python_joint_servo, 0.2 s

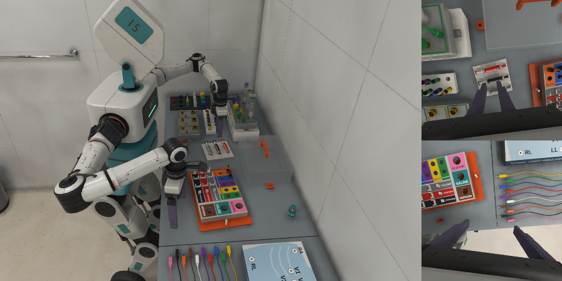R joints 130 84 -116 122 -79 100 -142, 340 -379 168, 0 0 -100, 0 -100 0, 128. L joints 97 50 -94 113 -86 89 -100, 418 205 109, 0 0 -100, 28 -96 0, 29. Torso joints 341. Base. Camera 534 -1110 994, -10 81 -58, 99 13 2
right.servo_j([2.276, 1.459, -2.027, 2.128, -1.375, 1.738, -2.474])
right.gripper.move(0.128)
left.servo_j([1.692, 0.868, -1.643, 1.976, -1.495, 1.555, -1.748])
left.gripper.move(0.029)
torso.move(0.341)
base.move(0.000, 0.000, 0.000)

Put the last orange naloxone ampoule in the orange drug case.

right.servo_j([2.272, 1.460, -2.031, 2.131, -1.382, 1.732, -2.473])
left.servo_j([1.686, 1.034, -1.651, 2.044, -1.510, 1.567, -1.850])
torso.move(0.343)
